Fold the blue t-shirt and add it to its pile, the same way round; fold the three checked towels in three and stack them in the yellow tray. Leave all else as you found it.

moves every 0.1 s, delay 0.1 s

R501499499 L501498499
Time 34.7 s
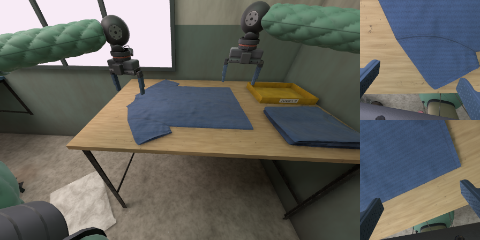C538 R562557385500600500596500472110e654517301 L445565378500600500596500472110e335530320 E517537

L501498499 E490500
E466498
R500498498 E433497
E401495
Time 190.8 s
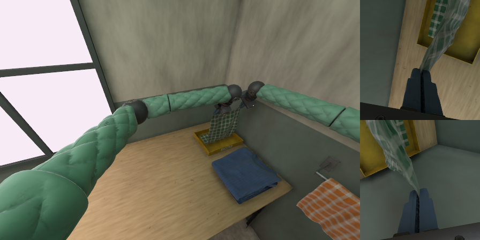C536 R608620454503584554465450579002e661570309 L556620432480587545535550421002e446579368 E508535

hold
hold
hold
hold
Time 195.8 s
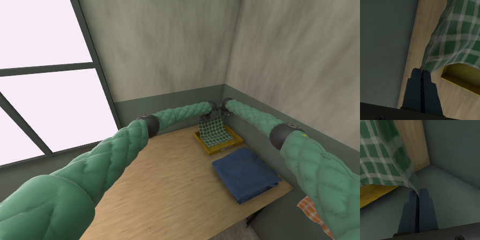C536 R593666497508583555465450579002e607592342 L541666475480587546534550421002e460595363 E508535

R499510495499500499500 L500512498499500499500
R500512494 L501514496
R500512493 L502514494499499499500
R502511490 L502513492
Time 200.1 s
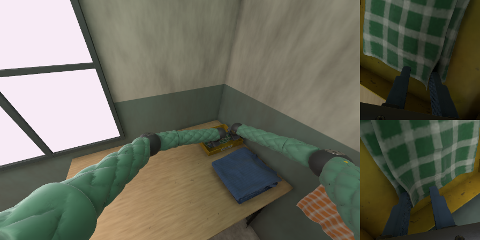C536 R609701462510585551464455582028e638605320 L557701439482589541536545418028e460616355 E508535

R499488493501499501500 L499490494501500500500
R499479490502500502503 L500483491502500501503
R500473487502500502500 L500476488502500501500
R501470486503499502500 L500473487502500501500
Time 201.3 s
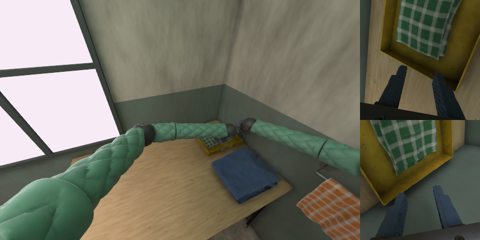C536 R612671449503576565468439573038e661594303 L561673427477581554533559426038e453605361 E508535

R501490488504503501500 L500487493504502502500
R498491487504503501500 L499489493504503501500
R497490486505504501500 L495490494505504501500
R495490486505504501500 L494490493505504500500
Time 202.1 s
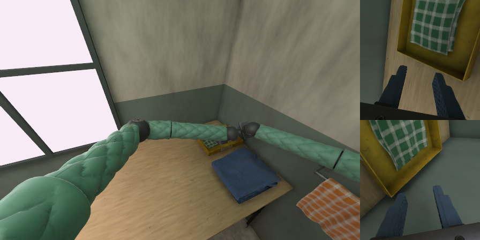C536 R611664439507568573477429567038e669597291 L558665422480572566524569432038e447601363 E508535

hold
hold
hold
L499498499
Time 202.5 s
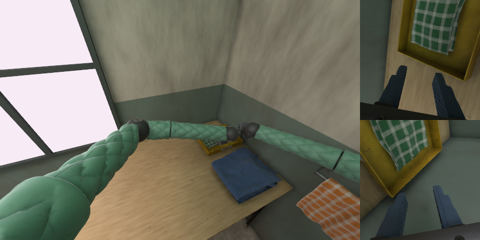C536 R611664438507568573477429567038e669597291 L558665422480572566524569432038e446601363 E508535

R496496495501501500500 L496497497501501500500
R492493488503503500500 L491494493503502501500
R487492483505504500500 L486492490505503501500e491495502
R485492482505504501500 L485492489505504501500
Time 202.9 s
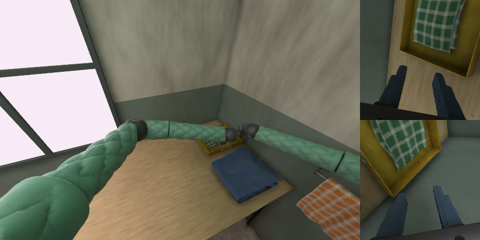C536 R609663435509566575479428566038e669598289 L556663420481570569522571433038e444600363 E508535

R482493481504504501500 L483492489505505501500
R481493481504504501500 L481493488504504500500
R479493481505504501500 L479493488504504500500
R478494480505504500500 L478493488505504501500
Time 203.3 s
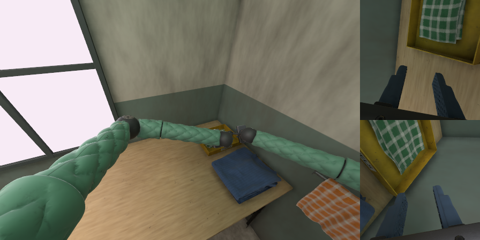C536 R602660428512561579484423562038e671601286 L549661416485565574517576437038e435598364 E508535

R477494479504503500500 L476493487505504501500
R475494479504503501500e495510503 L475494486504504501500e478496499
R473495478505504501500e493511504 L472495486504504501500e476495499
R472495478505504501500 L472495486505504501500e475495498
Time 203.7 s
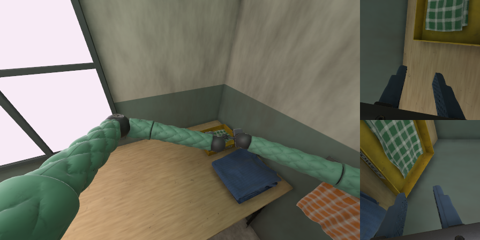C536 R592658419516555582488419557038e670605284 L539658411489559580512580442038e424596364 E508535

R471495478504504501500 L470495485505504501500
R469495477504504501500 L468495484505504500500
R467496476505504500500 L467496484504504500500
R465496476505504500500 L466496484504504501500e470494494
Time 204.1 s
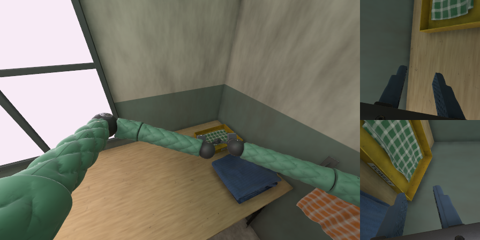C536 R581657409520551584493415553038e668611285 L527657404494554584508584447038e411593362 E508535

R464497475504504501500 L464496483505504501500e468492493
R463497475504503501500 L463496483505504501500
R462497474505503500500 L461497482505504501500
R461497475505504500500e476522514 L461497483505504501500
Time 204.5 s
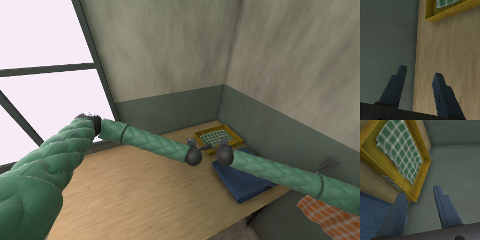C536 R566656399523545586496412547038e662619288 L512656397498548588503588452038e396590359 E508535

R459497474505504501500e473522516 L459498482504504501500
R458498474504504501500e471523516 L458498482504503501500
R459498475504504501500e469524516 L459498482505503500500
R461498476504504501500 L461498483504504500500
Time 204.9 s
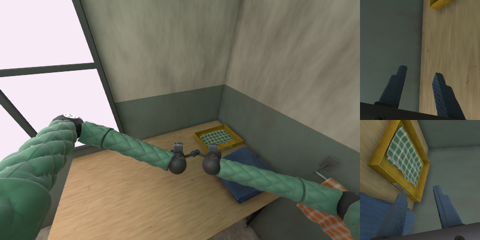C536 R549655388528540587500409542038e652629293 L495655390503542591500591458038e379588352 E508535

R468499480503503500500 L469499486503503501500e470494484
R479499486502502500500 L479498491503502501500e482494490
R489499493 L490499494
R498499497501500500500 L497499497
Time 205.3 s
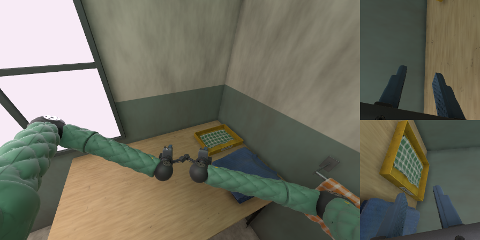C536 R538655381531537588502407538038e642637298 L484655385507537592497593463038e366586345 E508535

hold
hold
hold
hold
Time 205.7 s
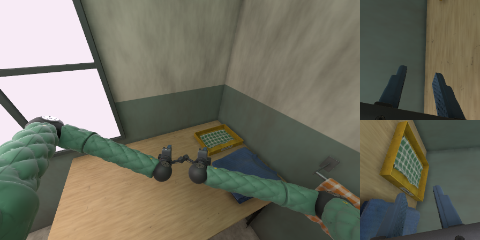C536 R537655381531536588502407537038e641637298 L483655384506538592497593463038e365585344 E508535

hold
R501499499 L502499499
R502499499 L503499499
hold
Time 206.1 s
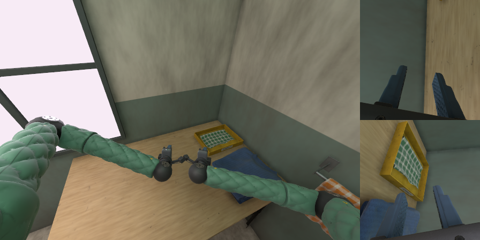C536 R537655381531536588502407537038e641637298 L484655384506538592497593463038e365586344 E508535

hold
hold
hold
B496501492
B489504477
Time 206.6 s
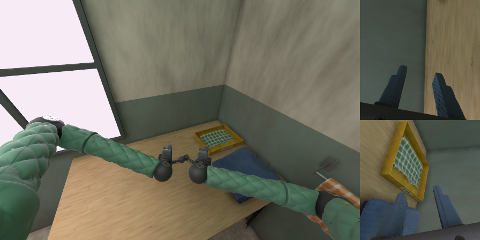C536 R537655381531536588502407537038e641637297 L484655384506538592497593463038e365586344 E508535

B481507459
B474509446
B470510438
B469510435
